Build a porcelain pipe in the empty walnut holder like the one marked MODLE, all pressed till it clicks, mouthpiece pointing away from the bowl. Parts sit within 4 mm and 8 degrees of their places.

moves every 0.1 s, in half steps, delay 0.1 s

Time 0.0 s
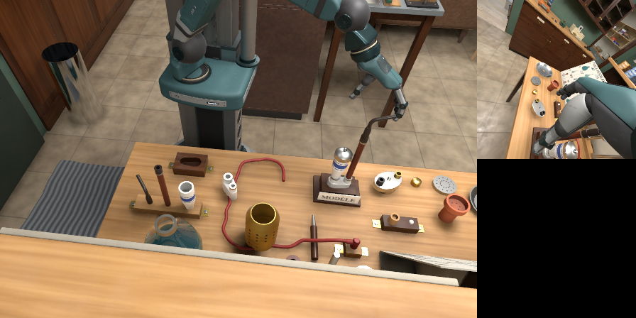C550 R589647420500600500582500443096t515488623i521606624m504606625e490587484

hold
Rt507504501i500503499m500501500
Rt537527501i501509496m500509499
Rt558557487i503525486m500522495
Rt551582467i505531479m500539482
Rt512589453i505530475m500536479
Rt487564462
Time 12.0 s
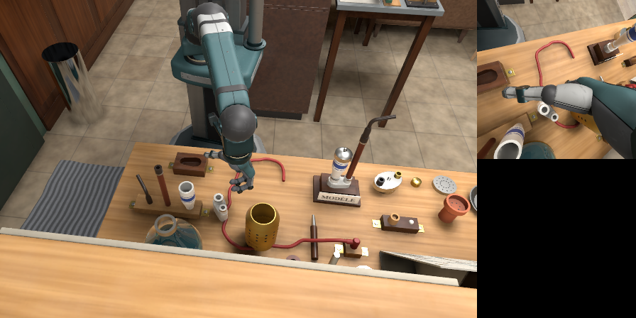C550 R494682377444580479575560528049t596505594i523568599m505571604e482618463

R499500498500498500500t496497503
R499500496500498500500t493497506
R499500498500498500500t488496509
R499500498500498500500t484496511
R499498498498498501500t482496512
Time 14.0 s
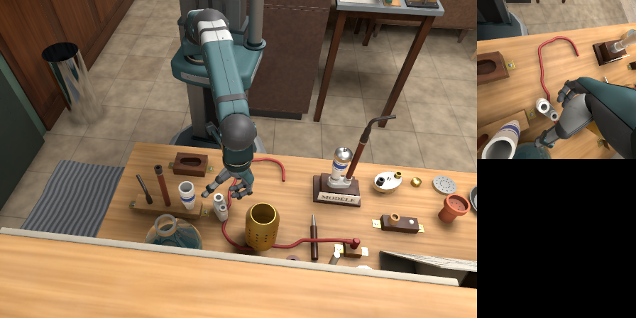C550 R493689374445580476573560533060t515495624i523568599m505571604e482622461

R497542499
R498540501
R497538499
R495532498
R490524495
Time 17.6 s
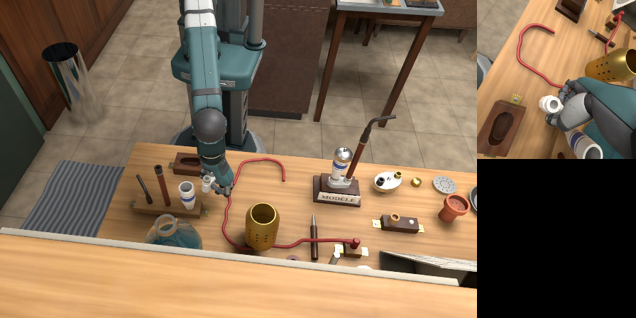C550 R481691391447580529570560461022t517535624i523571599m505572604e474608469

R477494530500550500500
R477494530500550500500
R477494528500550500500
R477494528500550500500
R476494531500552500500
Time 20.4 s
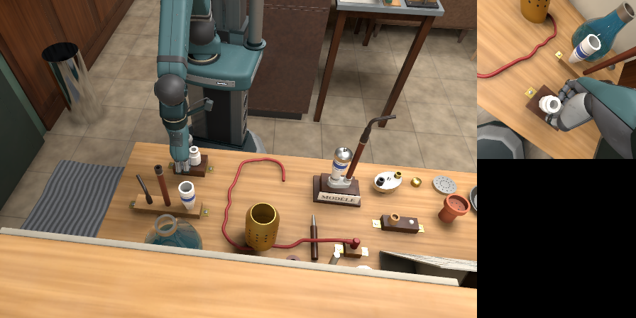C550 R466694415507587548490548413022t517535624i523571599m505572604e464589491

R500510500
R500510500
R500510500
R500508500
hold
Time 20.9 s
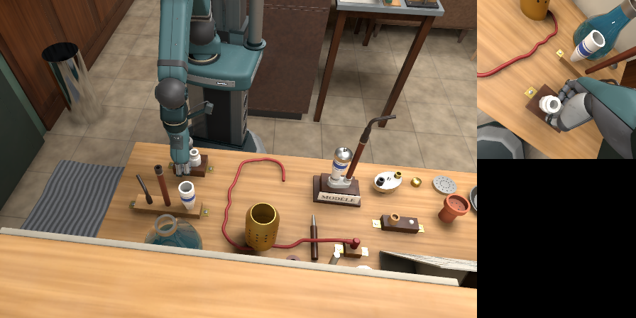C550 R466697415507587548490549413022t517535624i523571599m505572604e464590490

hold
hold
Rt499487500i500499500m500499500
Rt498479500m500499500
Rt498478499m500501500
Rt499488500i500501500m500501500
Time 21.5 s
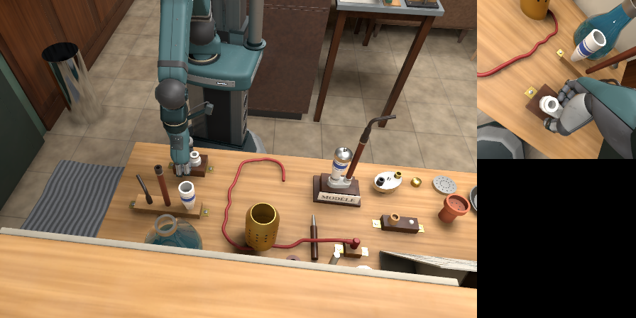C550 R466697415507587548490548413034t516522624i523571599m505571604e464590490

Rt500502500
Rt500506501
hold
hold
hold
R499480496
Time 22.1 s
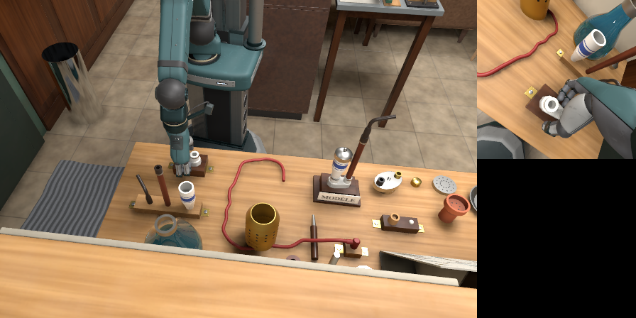C550 R466697415507587548490548413037t516520624i523572599m505572604e464590490

R498458490
R499436486
R500428483498498501500
R503436469488484502500
R510452453477468507500
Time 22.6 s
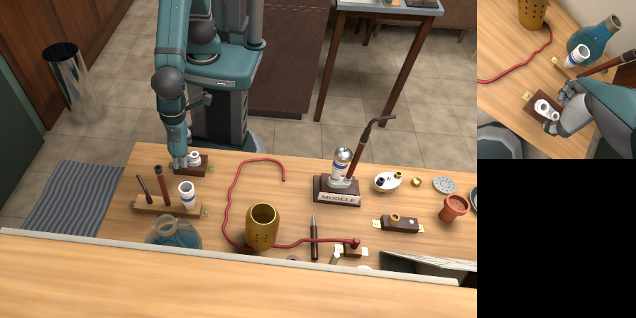C550 R466685412507588547490548413037t516520624i523572599m505572604e464588493

R512464444471462509500
R512472444470460512500
R513478446470462512500
R513480446469462514500
R513480446470462516500
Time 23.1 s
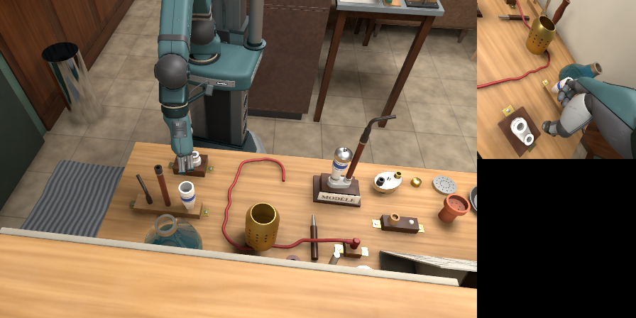C550 R468676397487596524517526405037t515520624i523572599m505572604e465587494

R513480446470464516500
R513482446469466519500
R513482446469468519500
R511482451471470520500
R509486458475476518500
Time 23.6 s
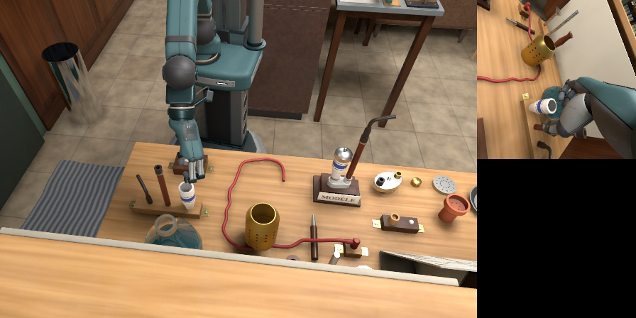C550 R470671382469595491545506411037t515520624i523572599m505572604e467588493

R506492476485486510500
hold
hold
R500500500
hold
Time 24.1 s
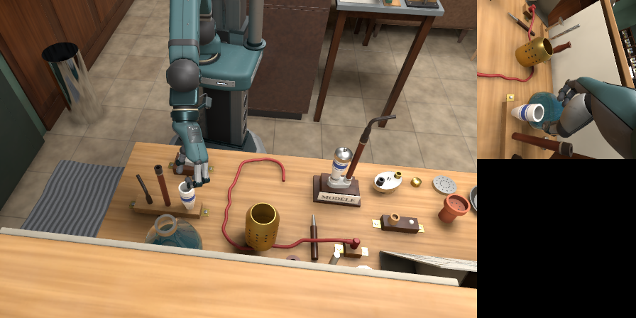C550 R471669375463590476555500416037t515520624i523572599m505572604e467588492

Rt500496501i500502508m500501502
Rt499487502i500512521m500508510
Rt500476500i500526524m501520517
Rt500473498i501529515m501528517
Rt500479497i500518505m502526510
Rm501515504
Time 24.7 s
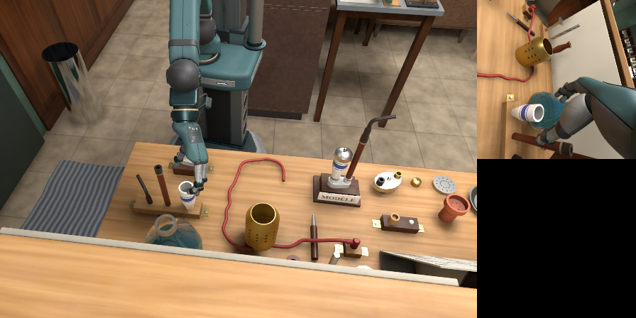C550 R471669375463590476555500416089t515495625i524601625m506596623e467588492

Rt500496499i500503499
hold
R500502500t500505501i500495500m500493500
R500520500t500512501i500489500m500488500
R500540500t500513501m500488500
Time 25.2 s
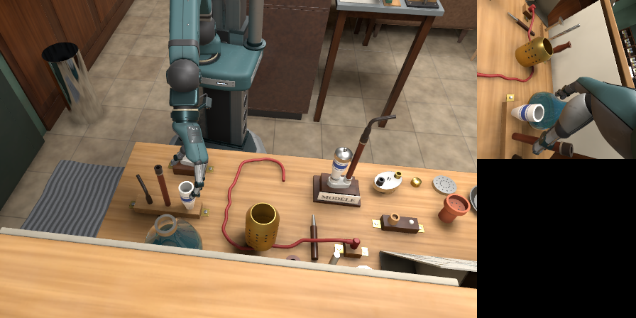C550 R471669375463590476555500416095t515490624i523599626m506602625e467588492

R500548500t500513500m500488500
R500546500t500512500i501493499m500488500
R501538502t500504500i500499500m500498500
R501530502t501517499i500490500m500493499
R500516500t500504500i500495500m500496500
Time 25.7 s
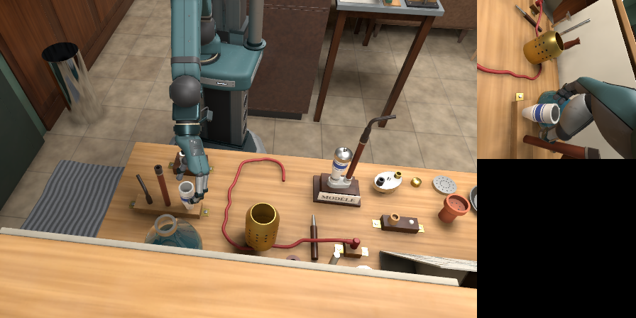C550 R471681375463590476555500416064t515509624i524588626m506587625e468591488

Ri500496500
R500500500t500505500i500497500m500496500
Rt500498500i500499500m500499500
Rt500504500i500495500m500495500
Rt500503500i500495500m500495500
Ri500495500
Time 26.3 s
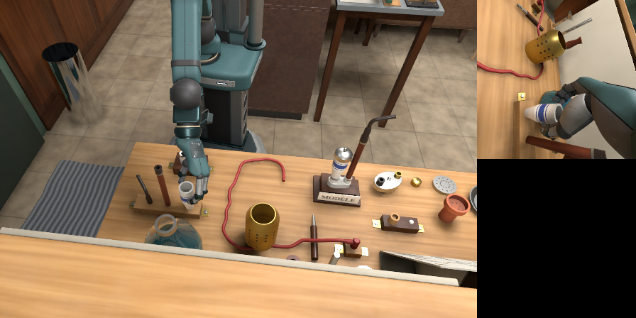C550 R471682375463590476555500416048t515516624i524579626m506578625e468591488

Rt500504500i500495500m500495500
Rt500503500i500495500m500495500
Rt500503500i500494500
Rt500504500i500494500m500495500
Ri500494500m500495500
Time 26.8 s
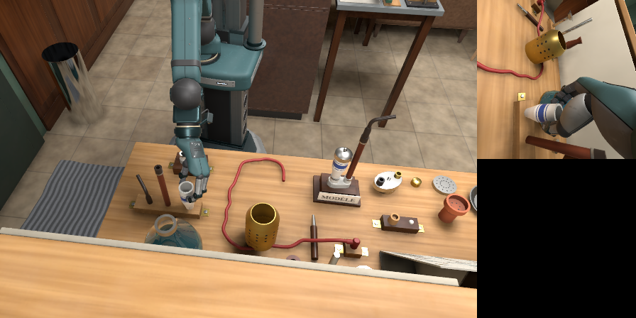C550 R471682375463590476555500416037t516520624i524572626m506572625e468591488

Rt500504500i500499500
Rt499500500i500498500m501500500
Rt501515497i499492498m500495498
Rt502529491i498484495m499487495
Rt504539484i497479493m499482492
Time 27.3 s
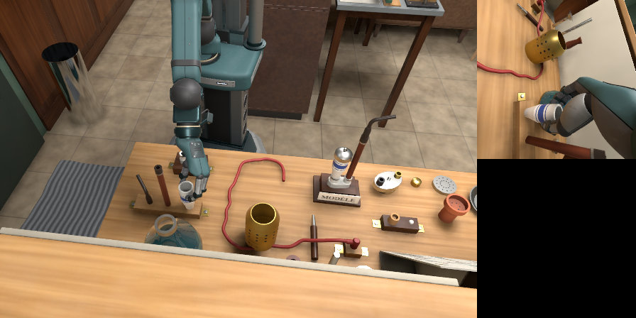C550 R471682375463590476555500416032t515523624i524569626m507569625e468591488

Rt504538485
Rt505538485i498478493m499482493
Ri498478493
hold
R500496500
R499480503
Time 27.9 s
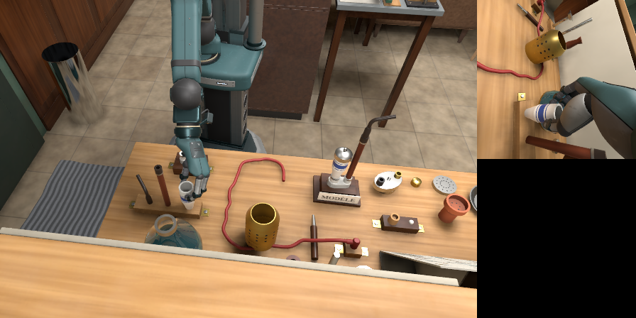C550 R471682375463590476555500416029t515524624i525568625m505568625e468591488

R500462511
R499452535
R498454561501502497500
R499458584
R499460597503504497500
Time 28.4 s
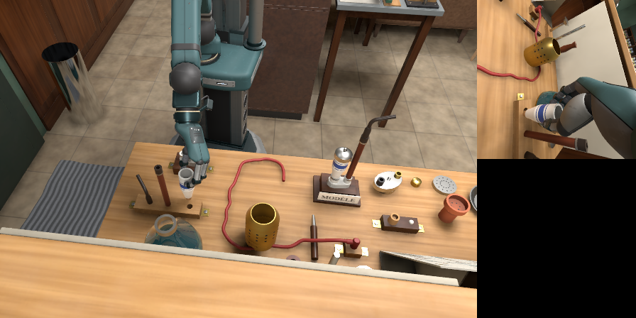C550 R471673382464590476554500416029t516524624i525568625m505567625e467586496

R498464600503504497500
R498468595503504497500
R498476582
R498484567504502499500
R498500544504502499500
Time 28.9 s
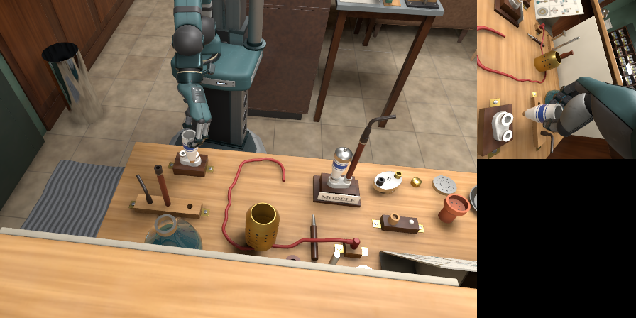C550 R471664408466591478552499415029t516524624i525568625m505567625e466578524

R499512524
R499512509
R501504504502500499500
R500500500
hold
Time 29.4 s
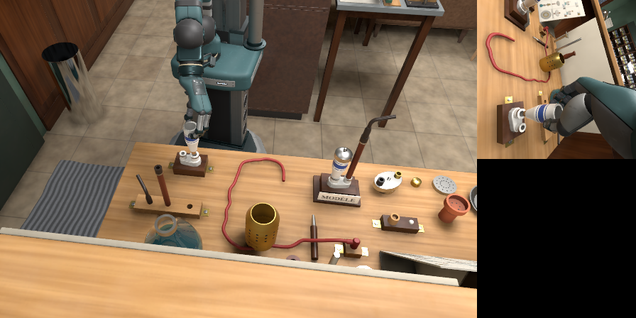C550 R471666413466592480552500414029t516524624i525568625m505567625e466578526

Rt503538484m501483493
hold
hold
R501500502
R499504503
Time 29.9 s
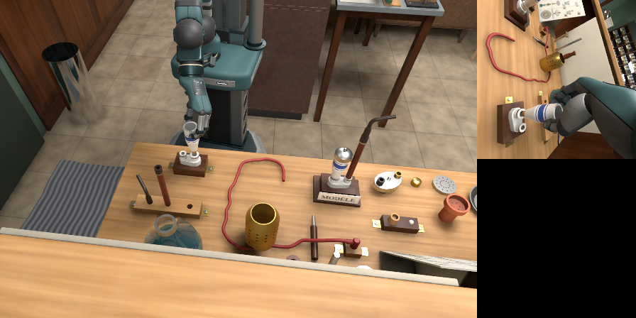C550 R471666413466592480552500414029t515524624i525568626m507568625e466578526

R499506503
R499506503
R500506500
R500506500
R500508500
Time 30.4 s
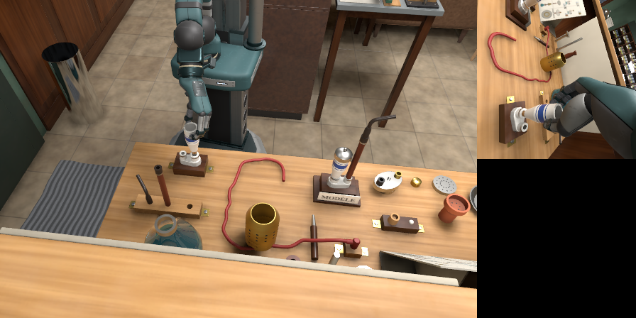C550 R471667413466592480552500414029t515524624i525568626m507568625e466578526

R500508500
R501508502
R500500500500500500500
Rt507538484
hold
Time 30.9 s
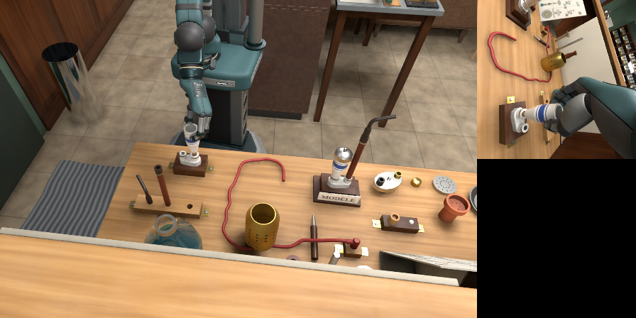C550 R471668413466592480552500414029t514524624i525568626m507568625e466578525

hold
hold
hold
R501498502
R499490503
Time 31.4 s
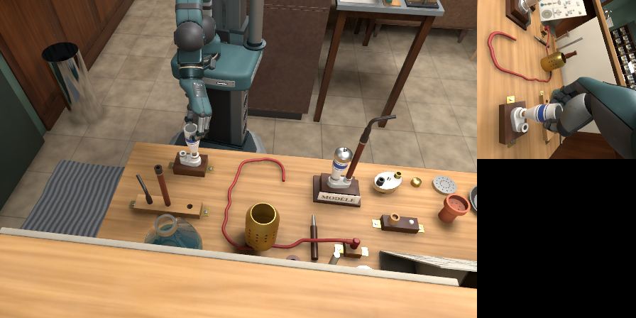C550 R471668413466592480552500414029t515524624i525568626m507568625e466578525

R499482503
R499484503
hold
hold
hold
Ri496477492
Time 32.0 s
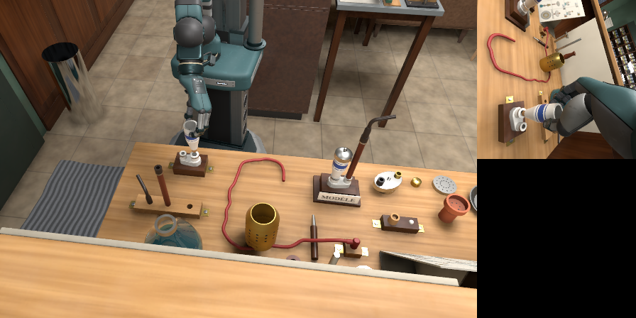C550 R471666414466592480552500414029t516524624i524569626m507568625e466578527

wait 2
R502502499
R503504501499496503500
R503506501
R502506499
R499506498
R499506498
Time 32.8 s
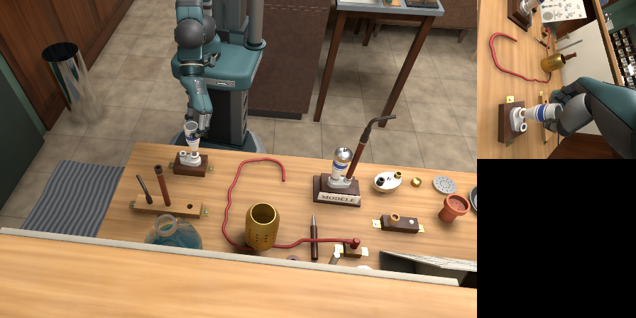C550 R471667414466591478553500415029t516524624i524569626m507568625e466578526

R499506498
R499506496
R499506496
R499506498
R500506500
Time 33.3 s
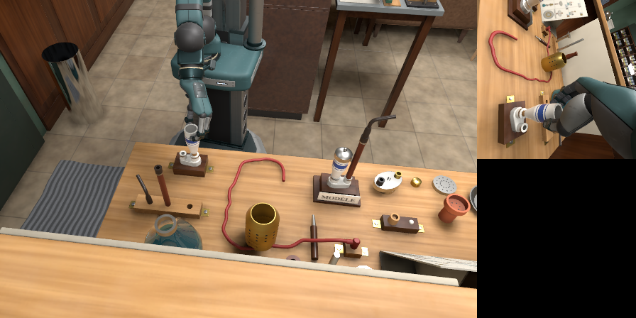C550 R471669413465591479553500415029t516524624i524569626m507568625e466578525

R500506500
R500504500
hold
hold
R499504503
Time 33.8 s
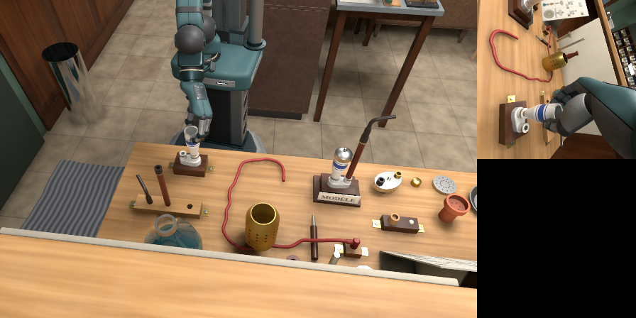C550 R471670413465591479553500415029t516524624i524569626m507568625e466578524

R498506501
R500508500
R500508500
R500508500
R500508500
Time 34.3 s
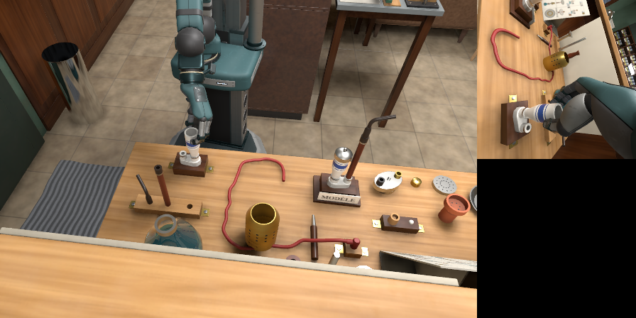C550 R471672413465591479553500415029t516524624i524569626m507568625e466578523

R500510500
R500514500
R500516500
R500520500
R500522500
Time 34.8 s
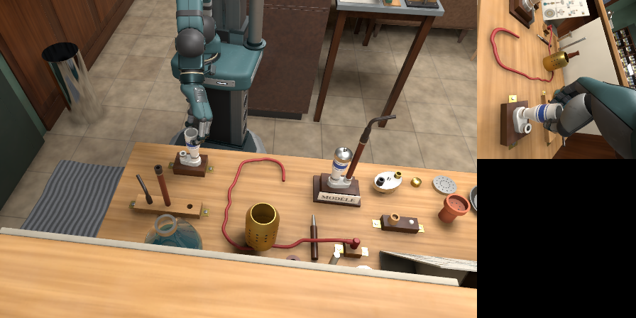C550 R471672413465591478553500415029t515524624i524568626m507568625e466578523

R501524502
Rt505538484i497479493
hold
R498518501
R498512501
R500506500
